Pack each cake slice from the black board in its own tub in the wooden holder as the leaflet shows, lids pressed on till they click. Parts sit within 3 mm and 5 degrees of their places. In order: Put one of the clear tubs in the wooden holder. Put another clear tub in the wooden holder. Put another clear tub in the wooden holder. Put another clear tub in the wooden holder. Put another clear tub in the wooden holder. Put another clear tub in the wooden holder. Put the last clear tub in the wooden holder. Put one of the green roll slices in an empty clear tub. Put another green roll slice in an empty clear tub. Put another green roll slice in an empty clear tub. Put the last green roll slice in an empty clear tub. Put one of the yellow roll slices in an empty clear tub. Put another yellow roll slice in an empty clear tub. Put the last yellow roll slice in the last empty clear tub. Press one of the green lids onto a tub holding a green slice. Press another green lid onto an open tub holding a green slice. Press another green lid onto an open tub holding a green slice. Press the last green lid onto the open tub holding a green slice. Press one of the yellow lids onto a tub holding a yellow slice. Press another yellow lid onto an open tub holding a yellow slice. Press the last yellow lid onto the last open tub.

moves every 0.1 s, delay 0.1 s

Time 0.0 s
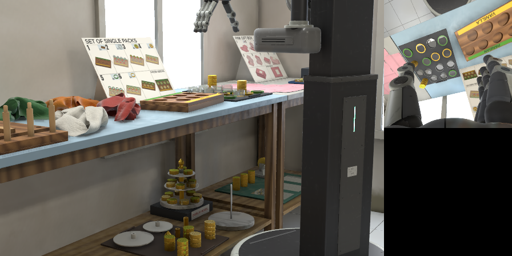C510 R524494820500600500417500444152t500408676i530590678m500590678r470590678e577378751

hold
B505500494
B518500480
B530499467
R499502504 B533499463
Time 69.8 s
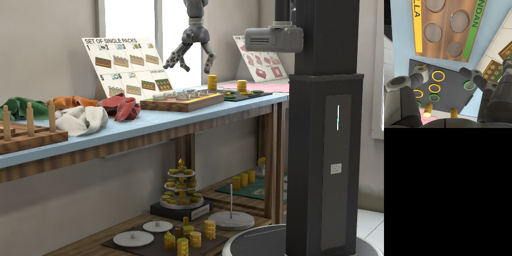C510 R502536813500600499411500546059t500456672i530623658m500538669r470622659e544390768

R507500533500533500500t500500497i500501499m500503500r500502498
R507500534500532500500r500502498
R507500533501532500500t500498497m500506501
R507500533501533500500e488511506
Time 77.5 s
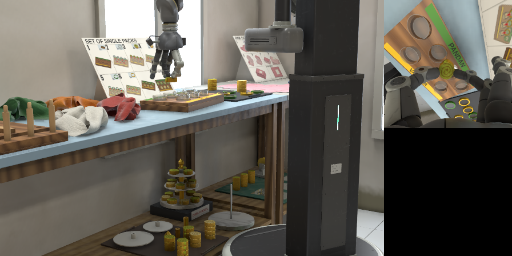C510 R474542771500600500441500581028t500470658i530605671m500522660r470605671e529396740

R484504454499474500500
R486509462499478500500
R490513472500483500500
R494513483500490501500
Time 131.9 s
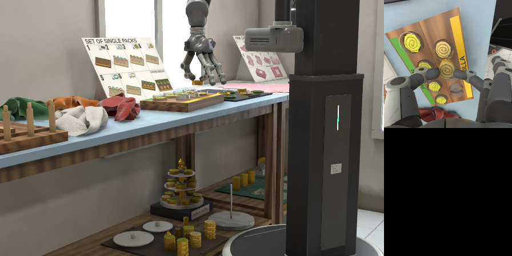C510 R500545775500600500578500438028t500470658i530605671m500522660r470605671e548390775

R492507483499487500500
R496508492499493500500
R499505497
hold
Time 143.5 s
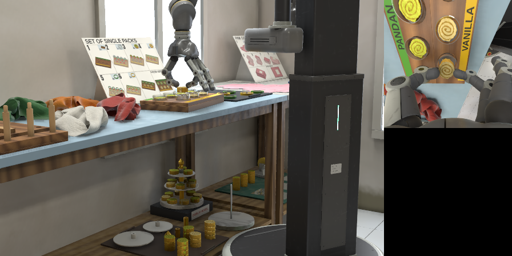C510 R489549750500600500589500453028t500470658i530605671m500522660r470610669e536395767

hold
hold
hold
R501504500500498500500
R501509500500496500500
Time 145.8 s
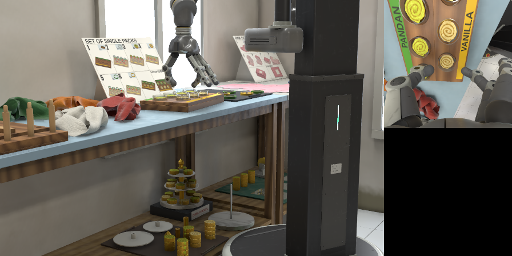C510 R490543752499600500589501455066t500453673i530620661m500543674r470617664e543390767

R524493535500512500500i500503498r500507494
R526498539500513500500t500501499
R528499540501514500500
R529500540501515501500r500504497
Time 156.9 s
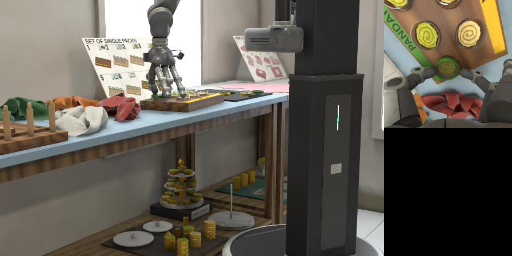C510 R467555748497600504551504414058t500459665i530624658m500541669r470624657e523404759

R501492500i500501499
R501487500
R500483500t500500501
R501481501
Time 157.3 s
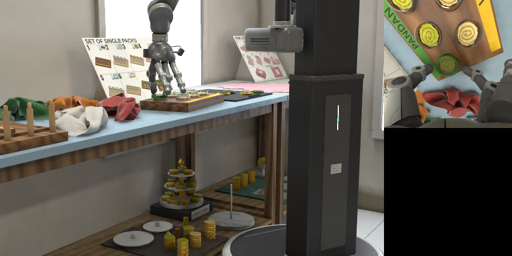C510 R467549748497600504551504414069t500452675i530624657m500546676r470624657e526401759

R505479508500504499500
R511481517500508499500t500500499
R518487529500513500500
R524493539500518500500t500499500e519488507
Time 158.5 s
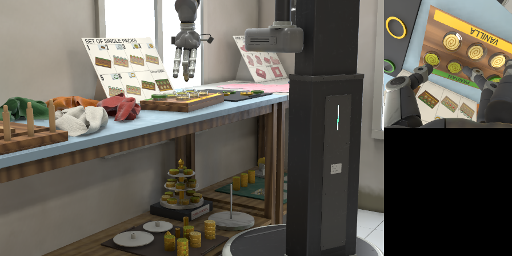C510 R496541795501600504479504402070t500452674i530624657m500545676r470624657e547390773

R527500545501520500500
R528500545500520500500
R528500544500520500500
R527500544500520500500e506503512
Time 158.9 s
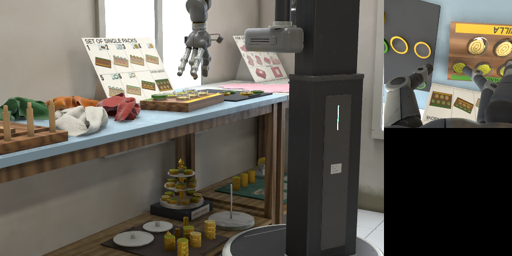C510 R508541815502600503449504414070t500452674i530624657m500545676r470624657e553390780

R527500544500520500500e505504513
R527501544501520499500e507506516
R528502545501521499500e507508518
R527502544500520500500e506509519
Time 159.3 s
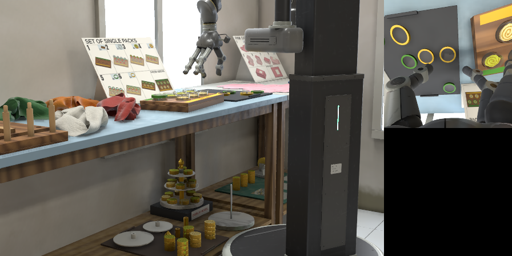C510 R520541835503600503425504434070t500452674i530624657m500545676r470624657e556393787

R527505543500520500500
R527509543501520500500
R526514542501519500500
R523518538500517500500
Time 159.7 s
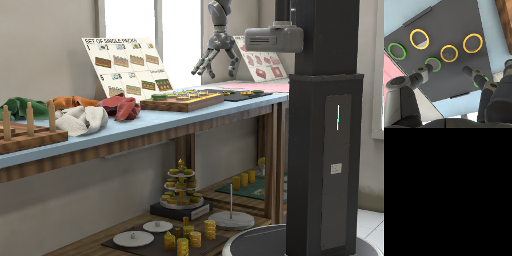C510 R532545854504600501408504460070t500452674i530624657m500545676r470624657e558399798

R518523529500513500500
R512525518501508500500
R506520509501504500500
R501513503501501500500
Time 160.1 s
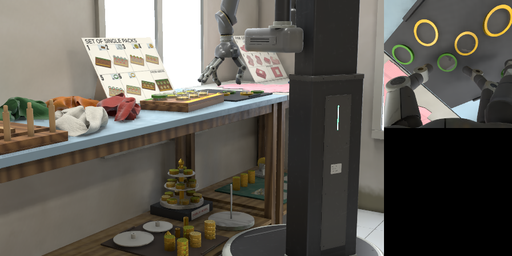C510 R538555864504600500403504474069t500452674i530624657m500545676r470624657e557408807

R500507500
hold
hold
hold
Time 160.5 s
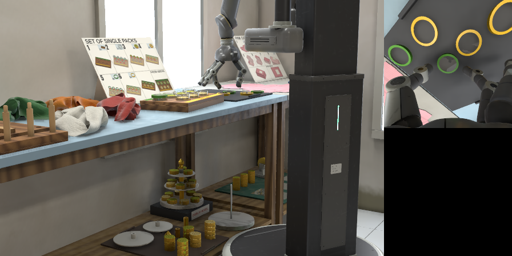C510 R538557864504600501403504474069t500452674i530624657m500545676r470624657e557409807

hold
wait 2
R500508500t500505493m500495493
R501515500
R501516500t500504493m500496493
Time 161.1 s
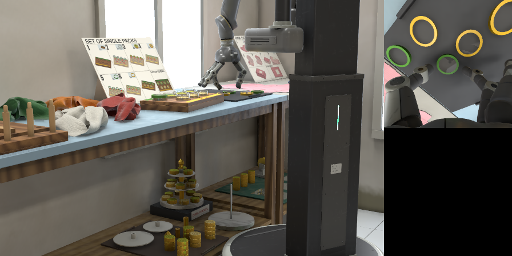C510 R538559864504600501403504474063t500455672i530624657m500542673r470624657e557410808

R500511500t500504493m500496493
R500508499t500503494m500496492
R500505500m500496493
R500504501t500501497m500496496
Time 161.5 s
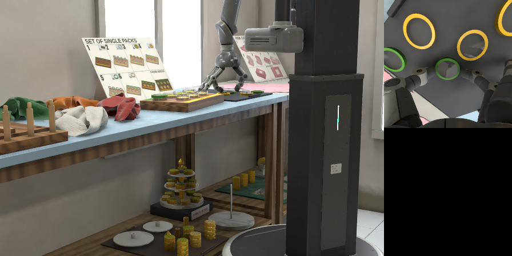C510 R538564864504600501404504474051t500461662i530624657m500535662r470624657e556414811

R500503500t500501497m500496498
Rt500502496m500496499
Rt500502499m500500499
Rt500502502i500498502m500497498r500498501
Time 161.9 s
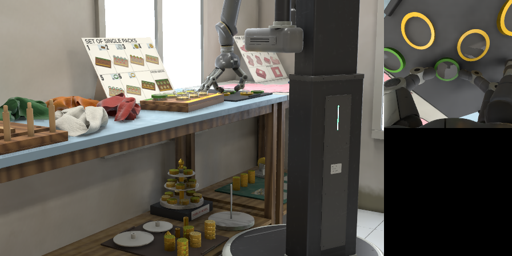C510 R538565864504600501403504474049t500461658i530624657m500534661r470624657e555414811

Rt500503502i500494505m500495498r500494505
Ri500493506r500493506
R500498500t500504499i500492506m500494499r500492506
R500494500i500492506r500492506
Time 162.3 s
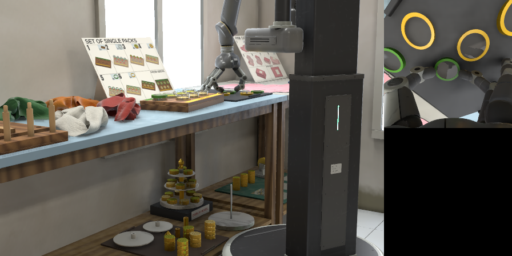C510 R538565864504600501404504474048t500461661i530619662m500533660r470619662e555414811

R500488500t500505498i500492506r500492506
R498479496500500501500i500492505r500492505
R494472490499500502500i500492505r500492505
R486471479499500503500i500492505
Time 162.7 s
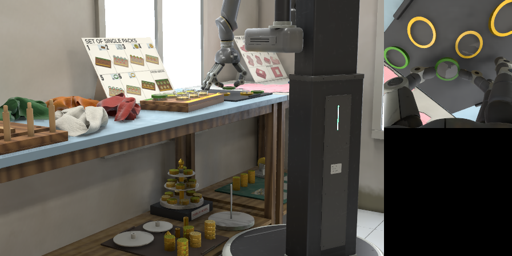C510 R537556862503600501403503474048t500462661i530608669m500534661r470607670e558408807

R479474468499500503500i500493504r500494503
R475481461499500503500
R473487458499500503500
R472492457498500503500e490487477
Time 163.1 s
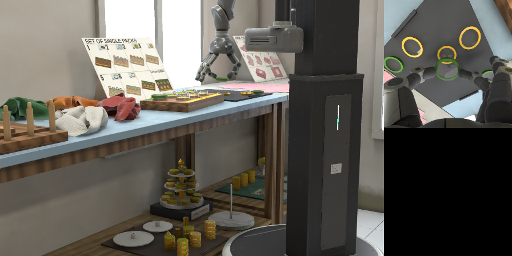C510 R528548848498600500403498474048t500462661i530601673m500534661r470602673e558400798

R471495457498500503500e489490479
R471498456499500502500e491492481
R472499456499500502500e492493483
R472500456499500503500e491494483
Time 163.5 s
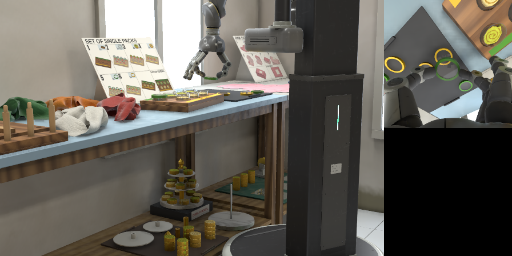C510 R513546826494600499404494474048t500462661i530601673m500534661r470601673e553394786

R471500456499500503500e490495483
R472500456499500502500e488496481
R472500456e485497478
R471500456e483499477
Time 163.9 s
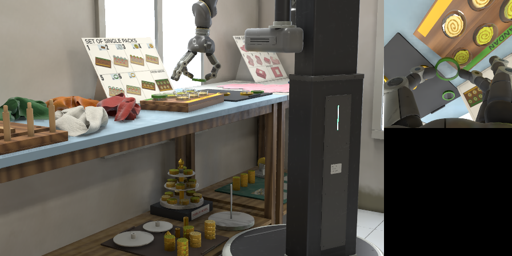C510 R500546806491600498404491475048t500462661i530601673m500534661r470601673e547392777

R471500456e483499476
R471500456e483500475
R471500456
R472499456
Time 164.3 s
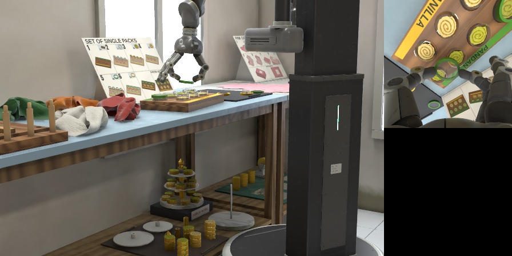C510 R487546786491600498404491475048t500462661i530601673m500534661r470601673e539392766

R473500458499499501500
R476502464
R481505472
R488507482
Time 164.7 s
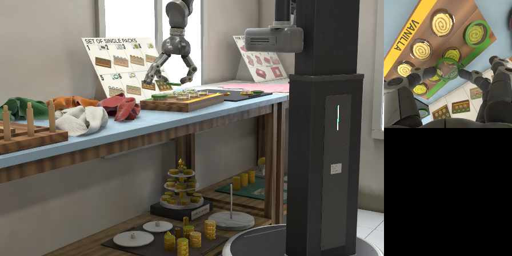C510 R477547770491600497404490474048t500462661i530601673m500534661r470601673e533394757

R495508491
R499506497
hold
hold
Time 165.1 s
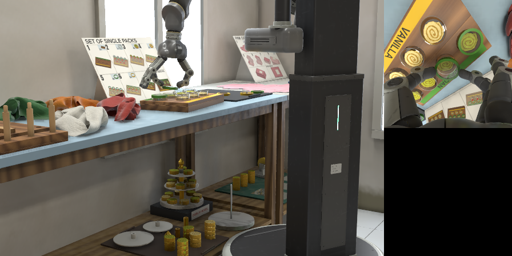C510 R475549767491600497404490474048t500462661i530601673m500534661r470601673e531396756

hold
hold
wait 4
R501504501
R502508502
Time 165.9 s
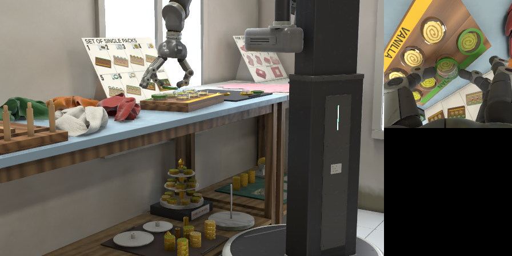C510 R475550767490599497404490474048t500462661i530601673m500534661r470601673e531396757

R502507501
R501505500
R499503500
R497502499501500499500
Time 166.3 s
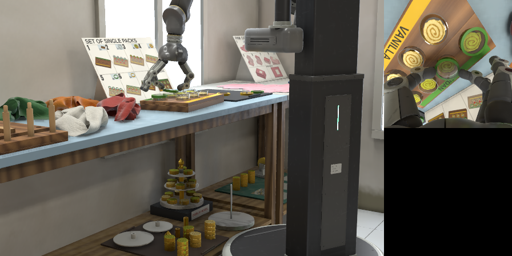C510 R476553768491600497404490474048t500462661i530601673m500534661r470601673e529397757

R497503499501500496500
R498505499502500493500
R499506500503500491500
R499506500503500492500
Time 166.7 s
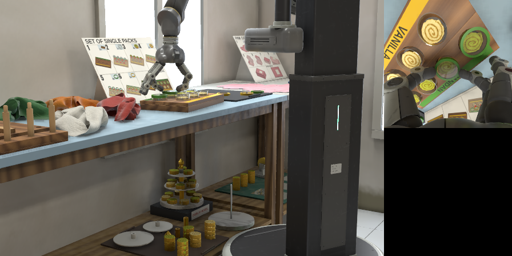C510 R475555768500600500403500474048t500462661i530601673m500534661r470601673e524401752

R500508500502500495500
R501510500
R501513500
R501515500
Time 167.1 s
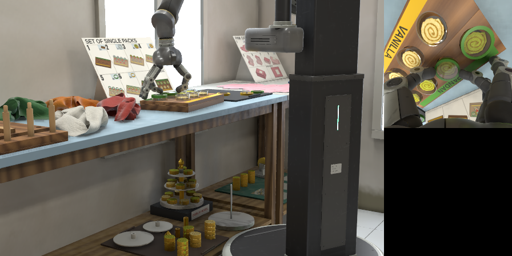C510 R475556767504600502404504474049t500461659i530601673m500534658r470601673e521403750

R501514501
R501513501
R501507501
R501501500
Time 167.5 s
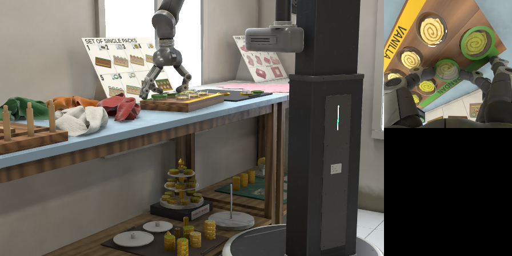C510 R475556767504600501404504474049t500461659i530601673m500534658r470601673e522403750

R501497500
R501495501
R501495501
hold
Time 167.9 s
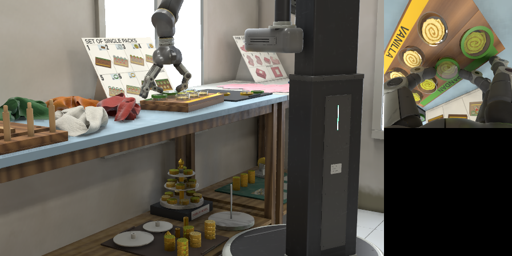C510 R475554768504600501404505474048t500462660i530601673m500534661r470601673e523402750

hold
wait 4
R500501500t500502500m500496499
R500502500t500499500m500499500
Rt500499501m500501501
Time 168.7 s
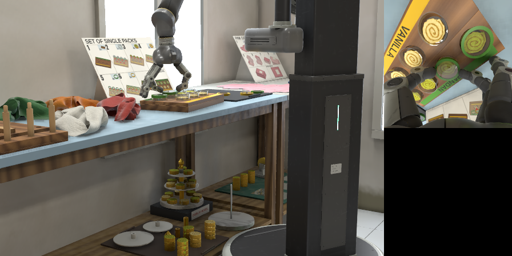C510 R475555768504600501404505474048t500461661i530601673m500533661r470601673e522402750

Rm500501502
Ri500504498m500502502r500504498
Ri500513492r500513492
Rt500501500i500518489r500518489
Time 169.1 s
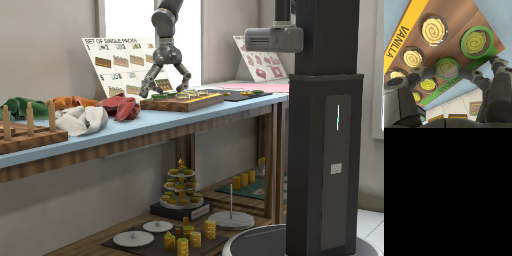C510 R475555768504600501404505474051t500461661i530606671m500535663r470606671e522402750

Ri500516489m500501500r500516489
Rt500501499i500510492r500510492
Ri500505495r500505496
Rt500498502m500505506
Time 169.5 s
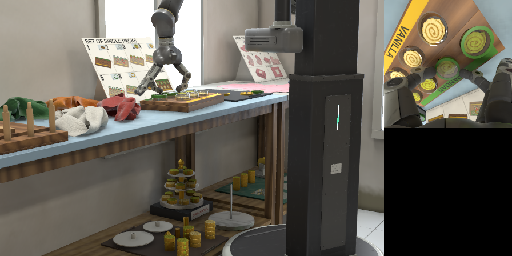C510 R475555768504600501404505474050t500462661i530619662m500536663r470620661e522402750

R500498500t500493512i500503497m500509514r500505496
R500496500t500492513
R501492500i500503497m500504507
R501487500i500503497r500501499e507493496
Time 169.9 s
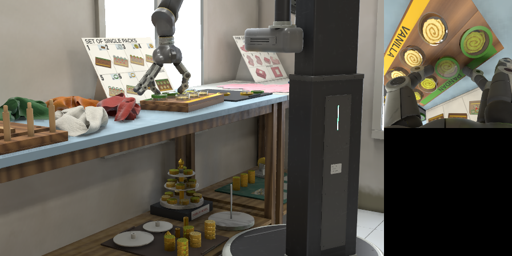C510 R475553768504600501404505474068t500454673i530617664m500545676r470623659e524401750

R500483500r500502498e509490495
R501480501i500505496e511489497
R507479507i500506495e515487500
R515481515500501500500t500500499r500503497
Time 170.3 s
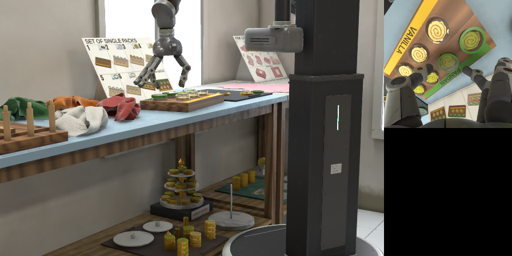C510 R476545769504600502404504474069t500453675i530618663m500546676r470622659e529396749

R524487526t500499500i500505496
R532493534499502500500t500499500i500505496
R536498538i500505496
R537500539500502499500i500503497
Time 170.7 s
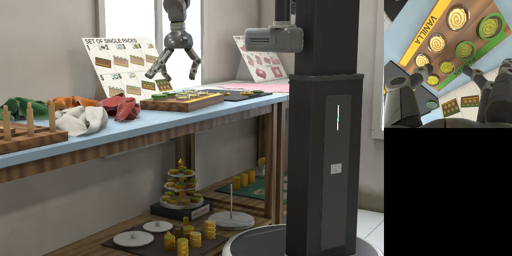C510 R489541783503600501403504476069t500453674i530623659m500546676r470622659e538391756

R537500538
R536500538
R536500539500502500500
R537500539e513498516
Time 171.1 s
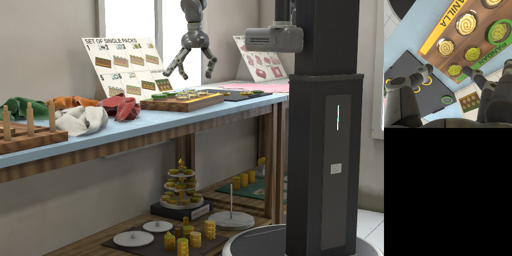C510 R506541800504600500402504478069t500452674i530624657m500546676r470622659e544389765

R537500538501502499500e512499516
R537500538501502499500e513499518
R537500539e514500520
R536500539500501500500e514501520
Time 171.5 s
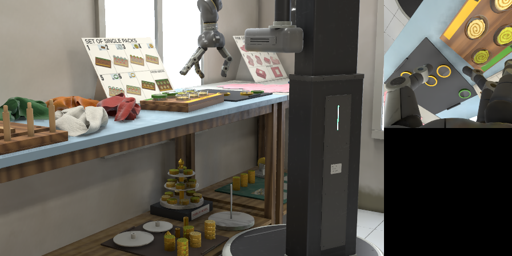C510 R522541817504600501402504481069t500452674i530625657m500546676r470622659e551388774

R536500538500502500500
R537500538
R537500539501502500500
R536500539
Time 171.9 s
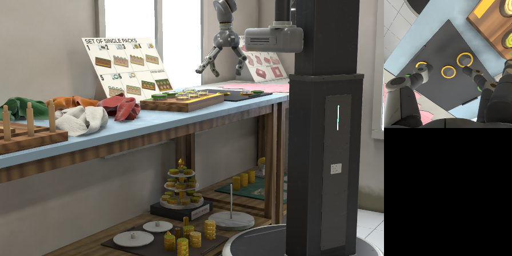C510 R539541835504600500401504483069t500452674i530625657m500546676r470622659e558390784

R536501538500502499500
R537503538500502499500
R536505538
R536508538501502500500
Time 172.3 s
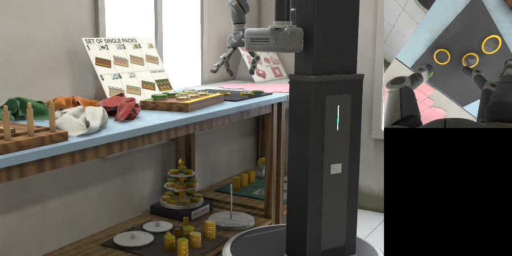C510 R555542852504600500401504485069t500452674i530625657m500546676r470622659e565394794

R535513537
R532519533e509520527
R524523525500501500500
R516525517
